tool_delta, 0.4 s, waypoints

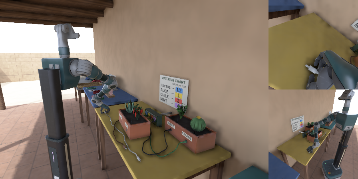R -330 631 1527, -4 100 7, 90 1 43, 17, tips 17 25 106, 17 69 107, 6 44 74, -10 40 66, -21 40 59. Base. Camera 626, 0 23 97, 100 1 0

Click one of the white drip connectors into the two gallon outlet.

R500500503500500500493t500505500i500496501m500500500l500500500 B500500500
